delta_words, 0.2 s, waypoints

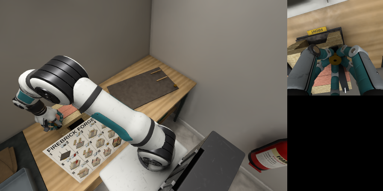R -519 720 335, 0 100 0, -92 0 40, 20, tips 0 -18 145, 18 -6 146, 10 15 146, -11 15 145, -17 -5 146. Base. Camera 899, 0 79 61, 100 0 0

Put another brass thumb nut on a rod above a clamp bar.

R down 1 cw 27 close 15t499509495i487509492m490486490r510489492l510503495 B500500500
